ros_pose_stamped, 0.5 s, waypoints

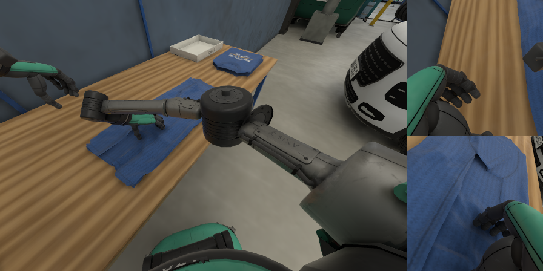R 552 87 17, 0 0 -100, 55 -83 0, 75, tips 14 5 126, 21 94 127, 4 96 126, -13 94 122, -27 95 107. L 617 303 160, 0 0 -100, -91 42 0, 50, tips 15 -15 124, 21 -79 126, 4 -80 125, -13 -80 121, -28 -82 109. Base. Head -15 42. Camera 152 -22 448, 59 -19 -78, -26 -97 4
right_pose: {position: {x: 0.5521, y: 0.0866, z: 0.0167}, orientation: {x: -0.958, y: -0.288, z: 0.000, w: 0.000}}
right_gripper: {position: 0.0754}
right_thumb: {thumb_x: 0.0144, thumb_y: 0.0049, thumb_z: 0.1264}
right_index: {index_x: 0.0207, index_y: 0.0944, index_z: 0.1269}
right_middle: {middle_x: 0.0044, middle_y: 0.0961, middle_z: 0.1255}
right_ring: {ring_x: -0.0125, ring_y: 0.0940, ring_z: 0.1219}
right_little: {little_x: -0.0274, little_y: 0.0947, little_z: 0.1068}
left_pose: {position: {x: 0.6169, y: 0.3033, z: 0.1601}, orientation: {x: 0.538, y: -0.843, z: -0.001, w: 0.001}}
left_gripper: {position: 0.0498}
left_thumb: {thumb_x: 0.0153, thumb_y: -0.0146, thumb_z: 0.1244}
left_index: {index_x: 0.0209, index_y: -0.0794, index_z: 0.1257}
left_middle: {middle_x: 0.0040, middle_y: -0.0796, middle_z: 0.1253}
left_ring: {ring_x: -0.0125, ring_y: -0.0803, ring_z: 0.1213}
left_little: {little_x: -0.0277, little_y: -0.0822, little_z: 0.1095}
base: {forward: 0.0000, left: 0.0000, turn_left: 0.000}
head: {pan: -0.263, tilt: 0.734}

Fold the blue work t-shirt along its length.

right_pose: {position: {x: 0.5503, y: 0.0905, z: 0.0138}, orientation: {x: -0.958, y: -0.288, z: 0.001, w: 0.000}}
right_gripper: {position: 0.0960}
right_thumb: {thumb_x: 0.0149, thumb_y: -0.0128, thumb_z: 0.1225}
right_index: {index_x: 0.0207, index_y: 0.1067, index_z: 0.1240}
right_middle: {middle_x: 0.0043, middle_y: 0.1066, middle_z: 0.1255}
right_ring: {ring_x: -0.0125, ring_y: 0.1061, ring_z: 0.1219}
right_little: {little_x: -0.0285, little_y: 0.1042, little_z: 0.1025}
left_pose: {position: {x: 0.6175, y: 0.3035, z: 0.1598}, orientation: {x: 0.538, y: -0.843, z: -0.001, w: 0.001}}
left_gripper: {position: 0.0501}
left_thumb: {thumb_x: 0.0153, thumb_y: -0.0146, thumb_z: 0.1246}
left_index: {index_x: 0.0209, index_y: -0.0795, index_z: 0.1258}
left_middle: {middle_x: 0.0040, middle_y: -0.0790, middle_z: 0.1250}
left_ring: {ring_x: -0.0126, ring_y: -0.0806, ring_z: 0.1213}
left_little: {little_x: -0.0277, little_y: -0.0823, little_z: 0.1096}
base: {forward: 0.0001, left: 0.0000, turn_left: 0.000}
